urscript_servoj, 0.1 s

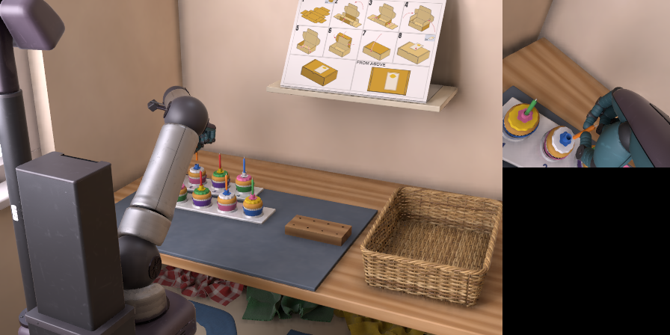R joints -6 48 39 59 -57 50 48, 715 269 117, 6 1 -100, 100 6 6, 0, tips 17 37 106, 19 54 108, 6 44 68, -10 41 61, -21 40 55. Torso joints 521. Camera -892 -821 830, 81 46 -37, 49 -87 -2
servoj([-0.1046, 0.8377, 0.6758, 1.0282, -0.9983, 0.8742, 0.8444])
rq_move(255)
set_thumb([0.017, 0.037, 0.106])
set_index([0.019, 0.054, 0.108])
set_middle([0.006, 0.044, 0.068])
set_ring([-0.010, 0.041, 0.061])
set_little([-0.021, 0.040, 0.055])
set_torso([0.521])

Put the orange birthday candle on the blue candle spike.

servoj([-0.1165, 0.8461, 0.6711, 1.0167, -1.0023, 0.8741, 0.8498])
rq_move(253)
set_thumb([0.017, 0.039, 0.105])
set_index([0.019, 0.051, 0.106])
set_middle([0.006, 0.044, 0.069])
